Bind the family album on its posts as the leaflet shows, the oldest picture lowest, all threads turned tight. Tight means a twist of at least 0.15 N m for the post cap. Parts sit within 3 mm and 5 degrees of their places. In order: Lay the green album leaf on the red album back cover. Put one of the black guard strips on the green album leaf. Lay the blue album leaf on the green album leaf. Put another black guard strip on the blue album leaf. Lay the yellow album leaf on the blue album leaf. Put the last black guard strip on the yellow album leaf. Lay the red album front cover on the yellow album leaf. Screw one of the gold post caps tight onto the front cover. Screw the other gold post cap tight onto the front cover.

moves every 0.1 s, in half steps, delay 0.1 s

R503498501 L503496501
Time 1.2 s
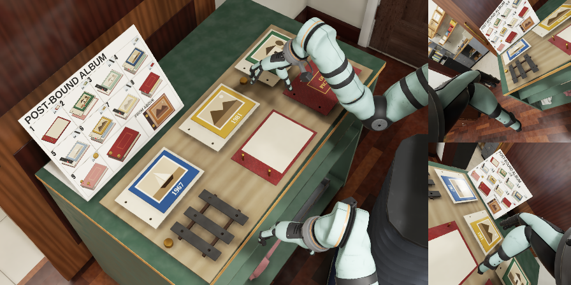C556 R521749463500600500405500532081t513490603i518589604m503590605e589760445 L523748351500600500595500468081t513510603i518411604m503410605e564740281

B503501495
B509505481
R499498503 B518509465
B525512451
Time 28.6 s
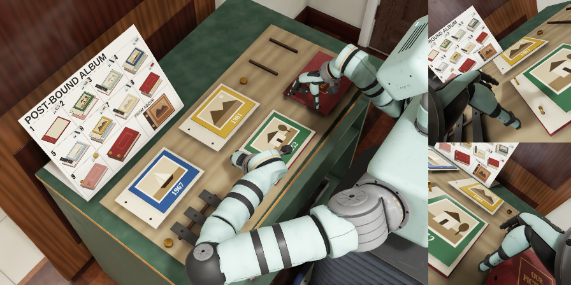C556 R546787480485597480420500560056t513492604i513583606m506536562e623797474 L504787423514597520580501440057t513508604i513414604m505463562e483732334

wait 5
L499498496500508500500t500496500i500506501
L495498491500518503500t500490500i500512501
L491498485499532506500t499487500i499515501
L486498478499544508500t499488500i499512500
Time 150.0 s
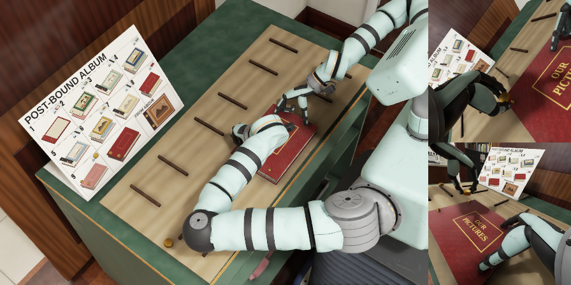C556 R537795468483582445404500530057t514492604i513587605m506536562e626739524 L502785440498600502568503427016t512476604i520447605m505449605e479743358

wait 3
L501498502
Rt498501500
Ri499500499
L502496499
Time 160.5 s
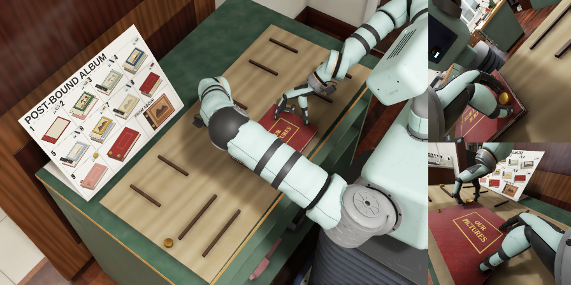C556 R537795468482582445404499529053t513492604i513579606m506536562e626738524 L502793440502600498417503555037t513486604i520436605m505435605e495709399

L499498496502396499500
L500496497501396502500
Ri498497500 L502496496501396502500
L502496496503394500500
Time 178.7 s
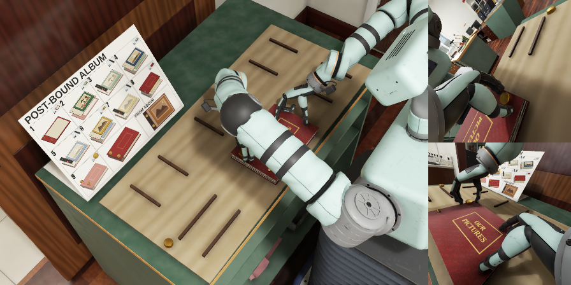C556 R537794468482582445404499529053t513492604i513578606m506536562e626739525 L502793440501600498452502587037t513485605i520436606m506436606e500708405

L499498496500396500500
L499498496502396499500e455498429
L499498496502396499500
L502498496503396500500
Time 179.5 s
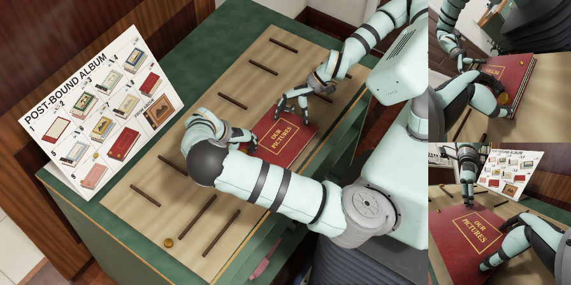C556 R537794468482582445404499529053t513492604i513578606m506536562e626738524 L501793440502600501414502449037t513485605i520436606m506436606e485704374

L503496498501396502500
Ri498496501 L504496499503396500500
Ri498495501 L504496499501396502500
L503496500501396502500e521478537
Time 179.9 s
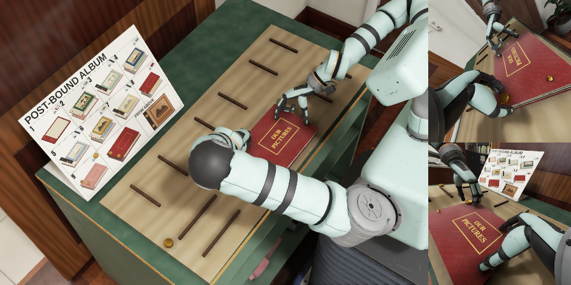C556 R537794468482582445404499529053t513492604i513578606m506536562e626738524 L502793440502600502478503402037t513485605i520436606m506436606e488694370

L502498499500396503500e505512532
Ri498496500 L502502496498398504500e488540527
L504502495498422504500e487544525
Ri498497500 L504500495498464504500
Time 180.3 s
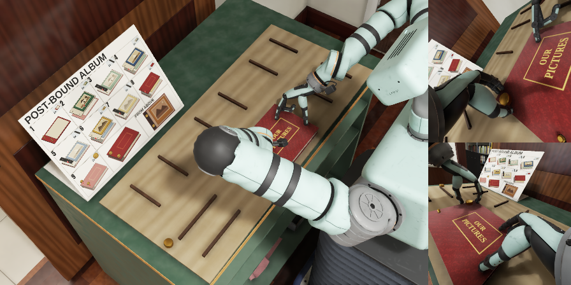C556 R537794468482582445404499529052t513492604i513577607m506536562e626738524 L501793440500600503555502417037t513485605i520436606m506436606e489695376

hold
hold
hold
Ri498498500
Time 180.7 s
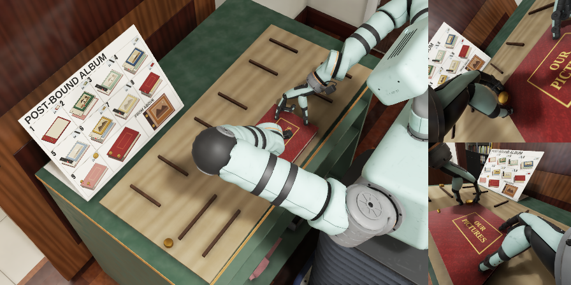C556 R537794468482582445404499529053t513492604i513578606m506536562e626738524 L502794440498600502568502427037t513485605i520436606m506436606e489698378

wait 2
Lt500493500i500507500m500506500
Li500511500m500511500
Ri498498500 Lt500493500i500506500m500506500
Lt500494500i500506500m500506500
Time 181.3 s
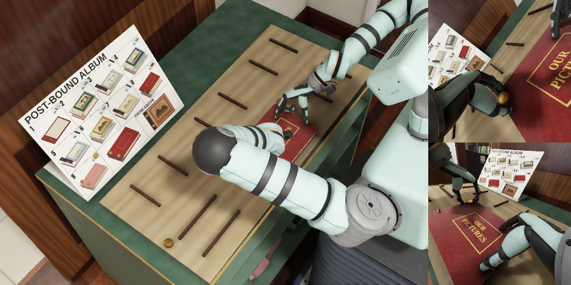C556 R537794468482582445404499529053t513492604i513578606m506536562e626738524 L502794440498600502567503426028t513481605i520441606m506441606e489698378

Lt500497499i500504499m500502499
Lt501487496i499509497m500508497
Lt502478492i498513496m499511495
Lt502478491m499511495
Ri498499500 Lt502477491i498514495m499512495
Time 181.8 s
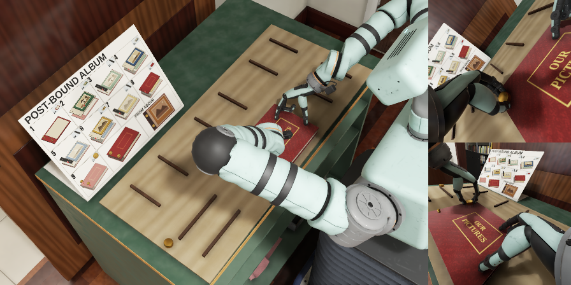C556 R537794468482582445404499529053t513492604i513578606m506536562e626738524 L502794440498600502567503426017t513475604i520445605m505446605e489698378

Li498515495
Lt502479492i498514495m500511496
Lt502481493i498513496m500509496
Lt502484494i498511497m500508497
Lt502486495i499510497m500507497
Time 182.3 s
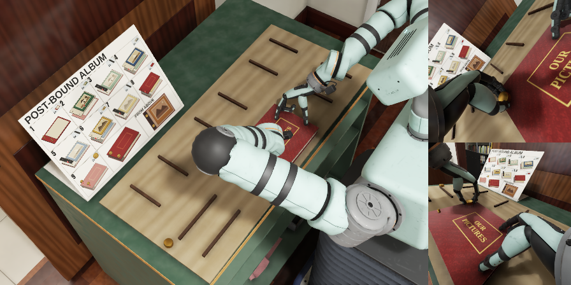C556 R537794468482582445404499529053t513492604i513578606m506536562e626738524 L502794440498600502567503426016t513475604i520445605m505447605e489698378

L502496499500510500500t501488497i499509498m500506498
Ri498499500 L502496499500530500500t501489497i499508498m500505498
L500496497502558499500t501489497
Ri498500500 L500498497500588497500t501490497m500504498
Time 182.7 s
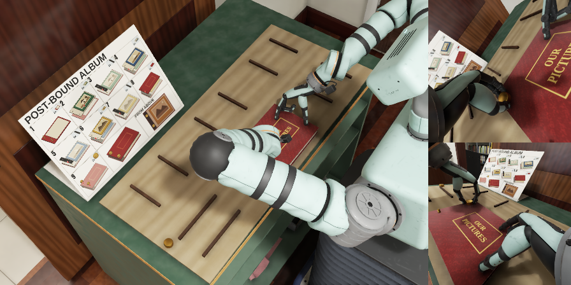C556 R537794468482582445404499529053t513492604i513578606m506536562e626738524 L502794440498600502554503416017t512476604i521446606m505446605e488698376

L500498497500606500500t501491498i499507498e501482469
L500496497500614500500t502491498
Ri499501499 L502496499500614500500t502489497i498508498m500505498
L502496499500614500500t502488496m500506498
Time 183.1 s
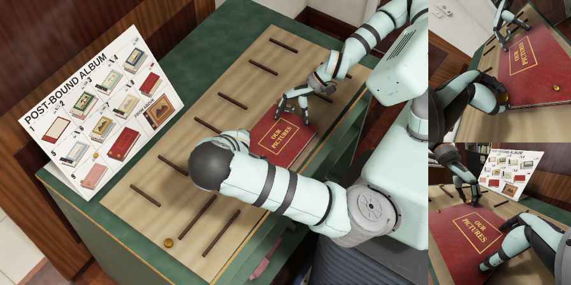C556 R537794468482582445404499530053t513492604i513578607m506536562e626738524 L502794440500600503477503403018t512476604i521446606m505446605e487696369

L502496499499614498500e503520546
L502496499499614498500e492546542
Ri498501500 L499496498498612501500
L499498498498612501500t502486496i499508497
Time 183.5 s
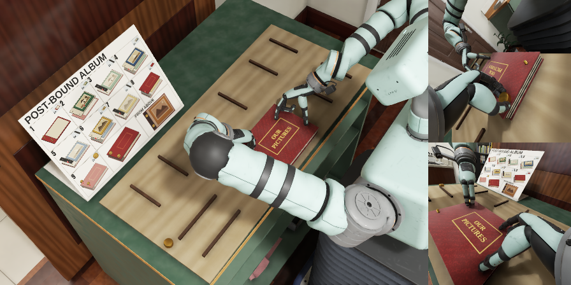C556 R537795468482582445404499529053t513492604i514578606m506536562e626738524 L502794440502600502410503456017t513476604i520446606m505447605e487700377

Ri497500500 L500496500497612500500i499509497e520544578
Ri497499500 L500496500498612501500
L502496499500612500500t502485496i499510497m500507498
Ri497498500 L502496499498612501500t502485495m500507497
